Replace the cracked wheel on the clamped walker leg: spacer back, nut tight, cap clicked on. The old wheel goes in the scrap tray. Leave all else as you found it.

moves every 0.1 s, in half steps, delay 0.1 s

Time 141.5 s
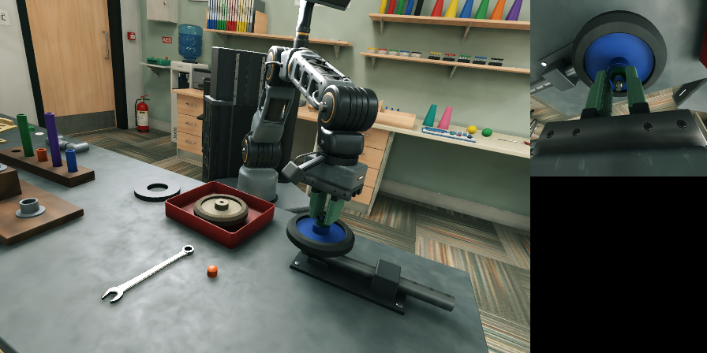C522 R537566365501600500419500559021e517506446

R500500500500444502500
R500500500500480500500
hold
R500500500500500500479
R500500500
hold
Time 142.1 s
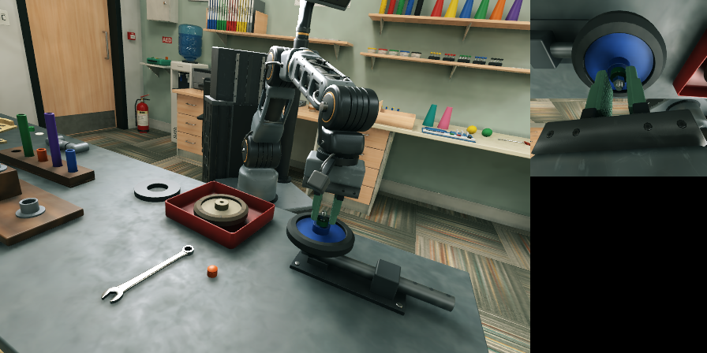C522 R537566365500600500404500528021e517506446

hold
hold
hold
R500500500500506500500
R500500500500540500500
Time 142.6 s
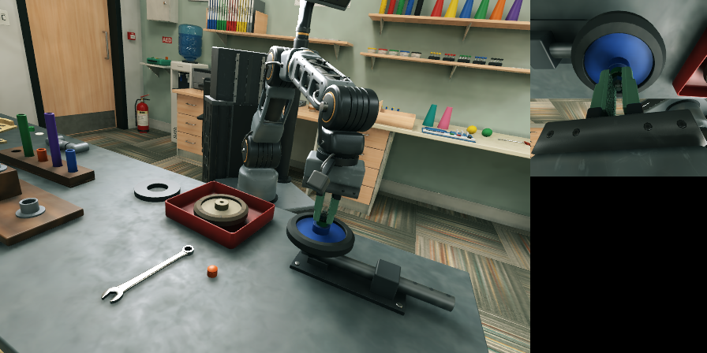C522 R537566365500600500404500528012e517506446

R500500500500576498500
R500500500500598498500
R500500500500606500500
R500500500500610500500
R500500500500612500500
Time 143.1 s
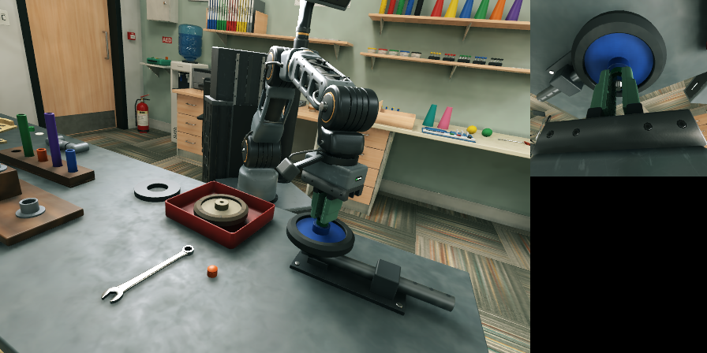C522 R537566365500600500443500582012e517506446

R500500500500612500500
R500500500500610500500
R500500500500610500500
R500500500498612500500
R500500500498612500500
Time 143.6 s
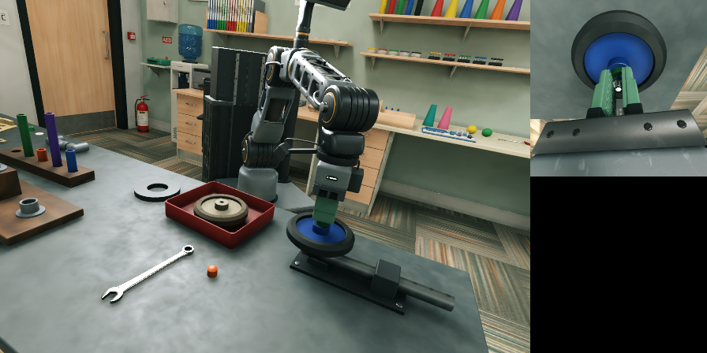C522 R537566365500600500541500591012e517506446

R500500500500612498500
R500500502500612498500
R500500502500612500500
R500500502500610500500
R500500502500610500500
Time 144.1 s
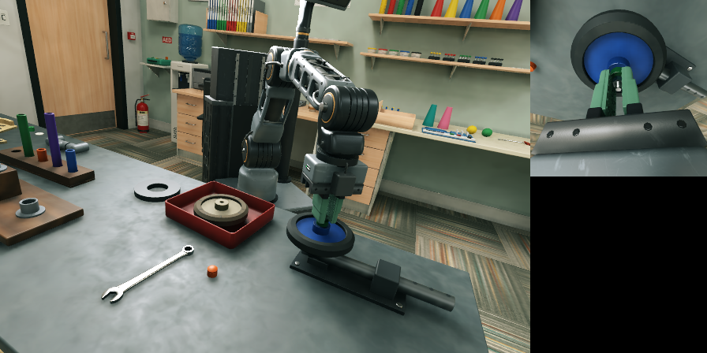C522 R537566364500600500599500511012e517506446

R500500502500612500500
R502500502500612498500
R502500502500610498500
R502500502500610500500
R502500500500612500500
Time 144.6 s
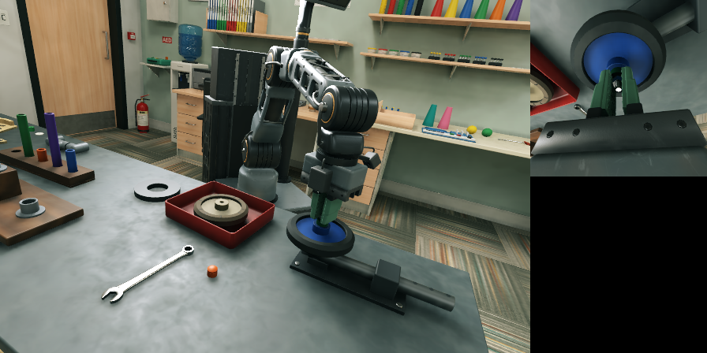C522 R537566364500600500561500421012e517506446

R502500500500612498500
R502500500498612498500
R502500500498610500500
R502500500500604500500
R502500500500592498500
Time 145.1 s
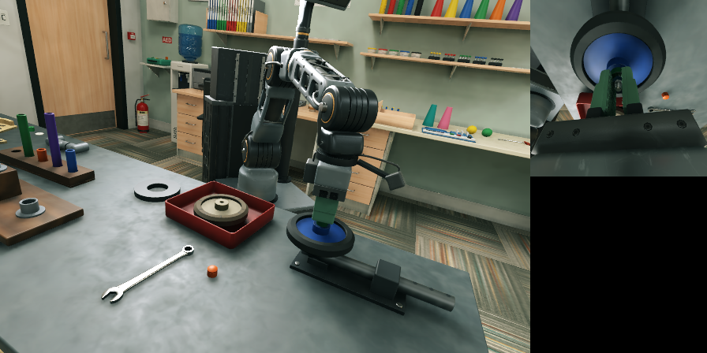C522 R537566365500600500473500404012e517506446

R502500500500556500500
R502500500500520500500
hold
hold
R502500500500500500510
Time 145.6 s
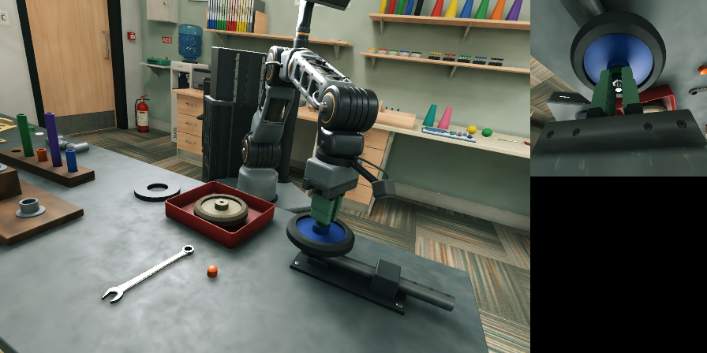C522 R537566365500600500427500431012e517506446

R502500500500500500509
hold
hold
hold
hold
R500500500500478500500
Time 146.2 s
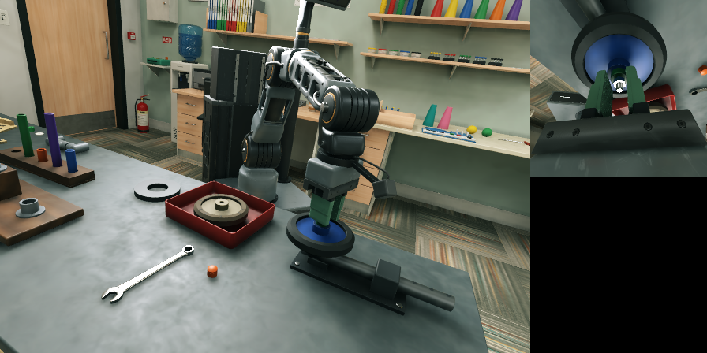C522 R537566365500600500427500431021e517506446

R500500500500442500500
R500500500500412500500
R500500500500396500500
R500500500500390500500
R500500500500388500500
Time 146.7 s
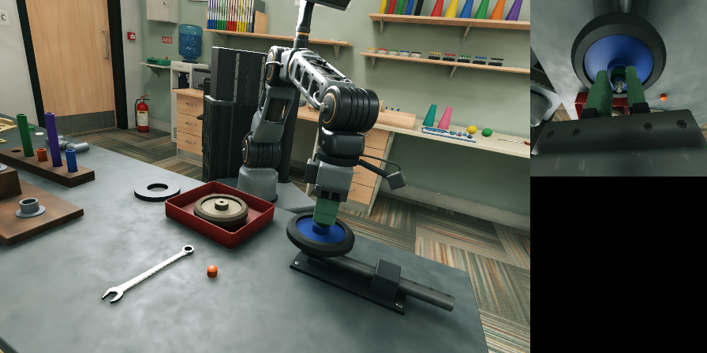C522 R537566365500600500487500401021e517506446

R500500500500388500500
R500500500500390500500
R500500500500390500500
R498500500500388500500
R498500500500388502500
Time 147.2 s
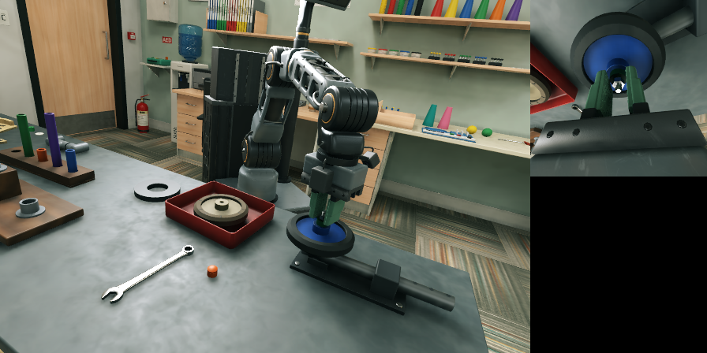C522 R537566365500600500578500437021e517506446

R500500500500388502500
R502500500500388500500
R500500500500390500500
R500500500500390500500
R500500500500388502500
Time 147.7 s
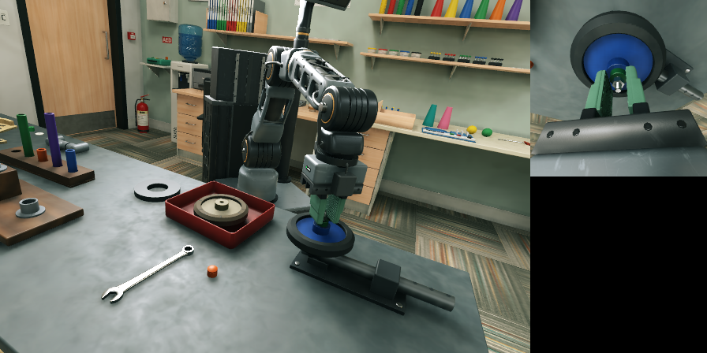C522 R537566365500600500597500525021e517506446

R500500500500388502500
R500500500500388500500
R500500500500390500500
R500500500500390502500
R500500500500388502500
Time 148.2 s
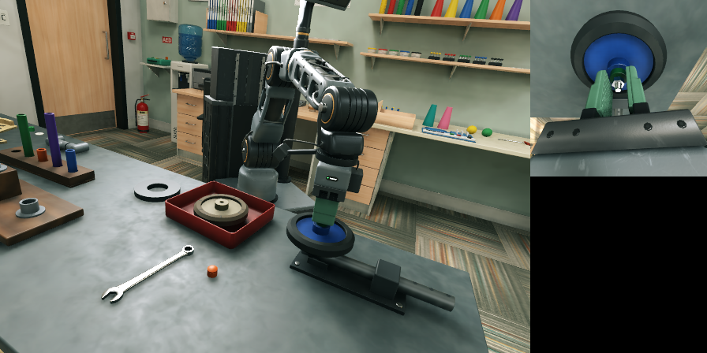C522 R537566365500600500519500598021e517506446

R500500500500388500500
R500500500500388500500
R500498500500390500500
R500500500500392500500
R500500500500398500500
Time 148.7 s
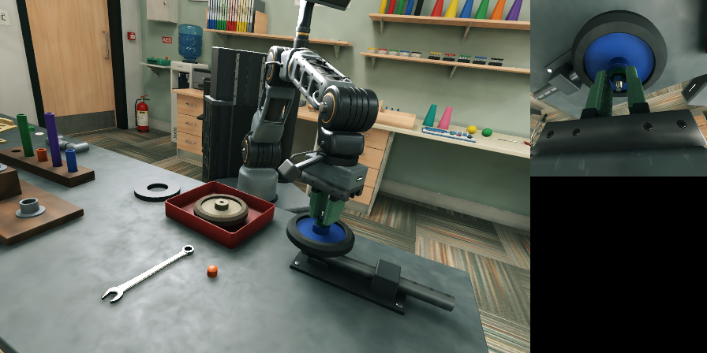C522 R537566365500600500425500567021e517506446

R500500500500424502500
R500500500500464502500
hold
hold
R500500500500500500479
hold
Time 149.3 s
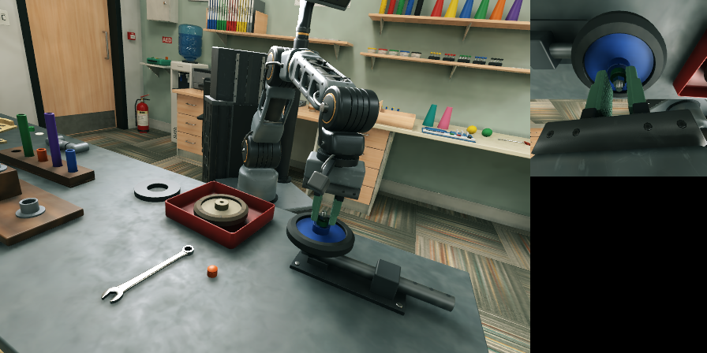C522 R537566365500600500404500528021e517506446

hold
hold
hold
hold
R500500500500522498500
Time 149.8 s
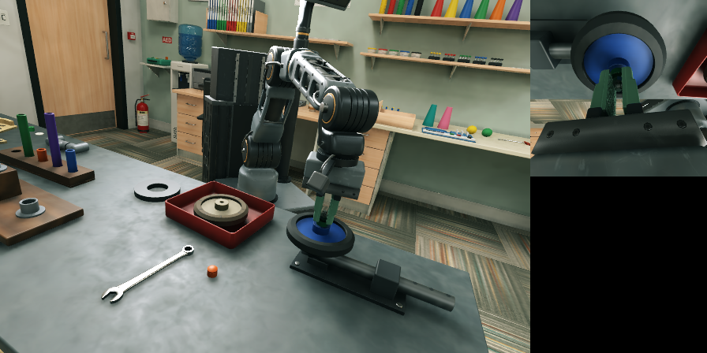C522 R537566365500600500404500528012e517506446

R500500498500558498500
R500500500500588500500
R500500500500604500500
R500500500500610500500
R500500500500612500500
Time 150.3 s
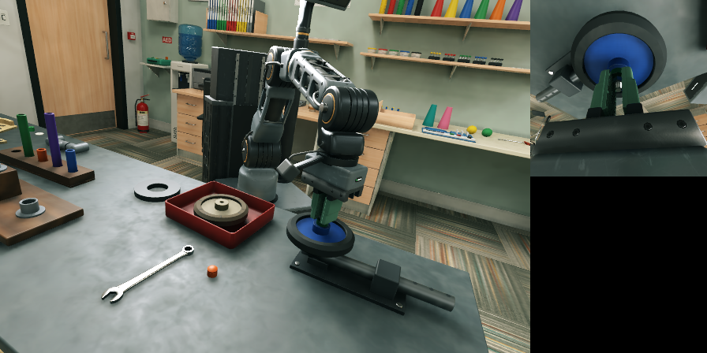C522 R537566365500600500443500582012e517506446

R500500500500612500500
R500500500500610500500
R500500500498610500500
R500500500498612500500
R500500500500612498500
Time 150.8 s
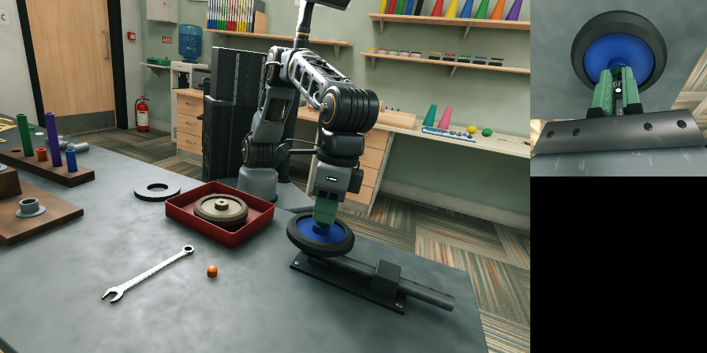C522 R537567364500600500541500591012e517506446

R500500500500612498500
R500500502500612500500
R500500502500610500500
R500500502500610500500
R500500502500612500500
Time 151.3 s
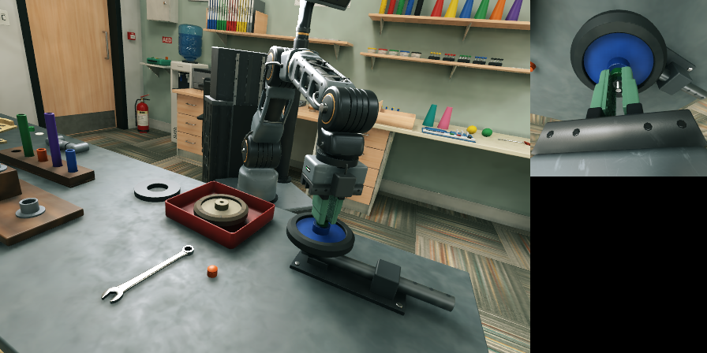C522 R537567364500600500598500522012e517506446

R500500502500612498500
R500500502500610498500
R502500502500610500500
R502500502500612500500
R502500502500612500500
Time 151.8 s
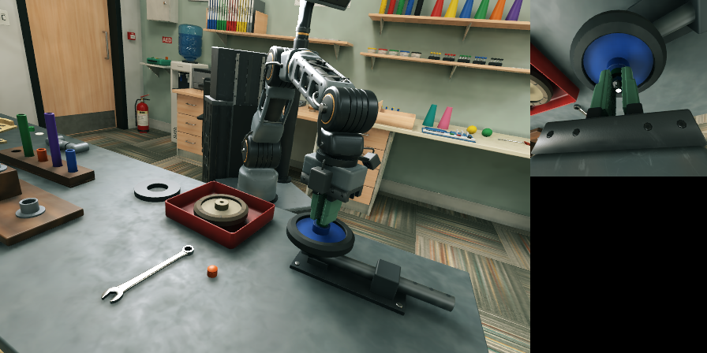C522 R537567364500600500561500421012e517506446

R502500500500612498500
R502500500498612498500
R502500500500610500500
R502500500500606500500
R502500500498602500500
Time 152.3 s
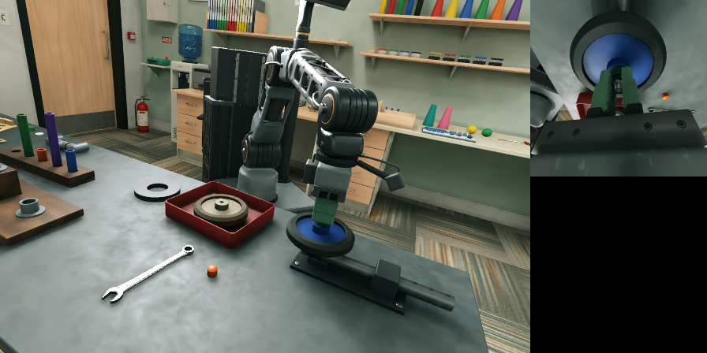C522 R537567365500600501464501407012e517506446

R502500500498576500500
R502500500500536500500
R502500500500510500500
hold
hold
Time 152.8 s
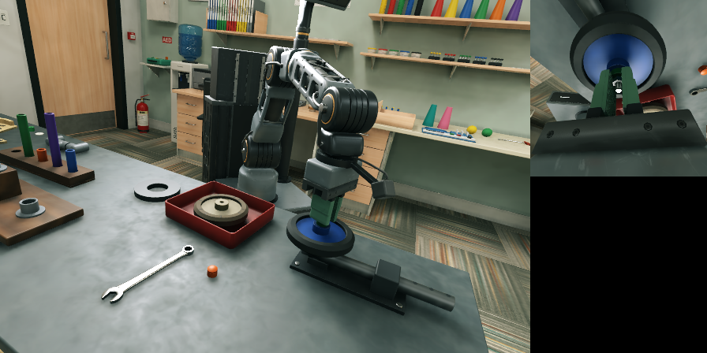C522 R537567365500600500427500431012e517506446

R502500500500498500510
R502500500500498500509
hold
hold
R500500500500478500500
R500500500500442500500
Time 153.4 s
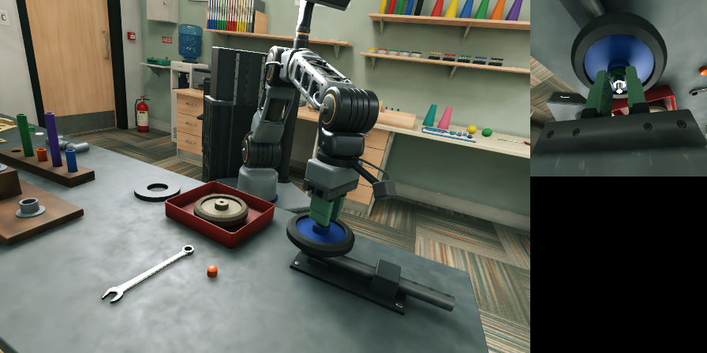C522 R537567365500600500428500431021e517506446

R500500500500412500500
R500500500500396500500
R500500500500390500500
R500500500500388500500
R500500500500388500500
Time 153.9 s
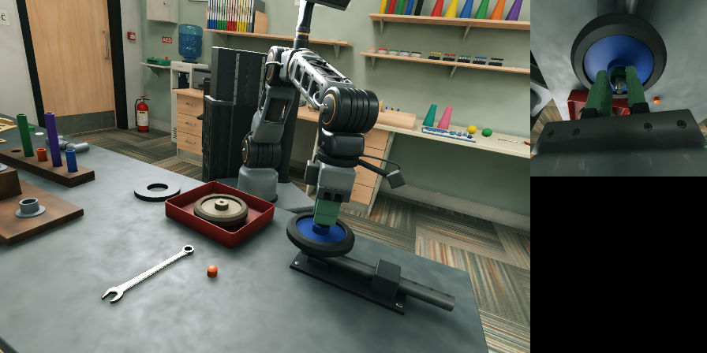C522 R537567365500600500497500400021e517506446

R500500500500390500500
R500500500500390500500
R500500500500388500500
R500500500500388502500
R498500500500390502500
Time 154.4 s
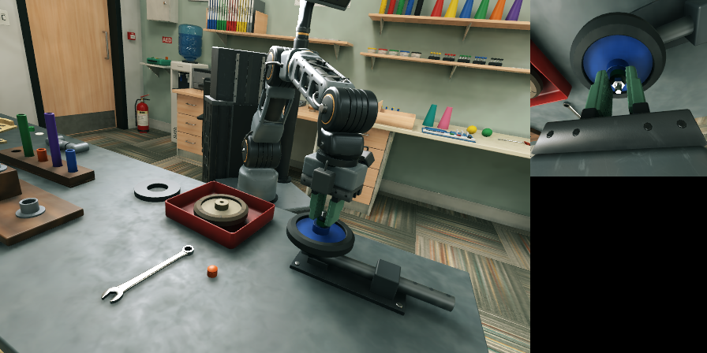C522 R537567365501600500584499446021e517506446

R500500500500390500500
R500500500500388500500
R500500500500388502500
R500500500500388502500
R500500500500388500500
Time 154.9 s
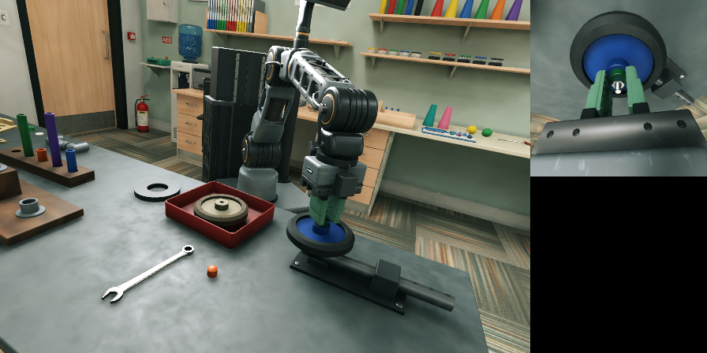C522 R537567365500600500594500535021e517506446

R500500500500390500500
R500498500500390502500
R500500500500388502500
R500500500500388500500
R500500500502390500500
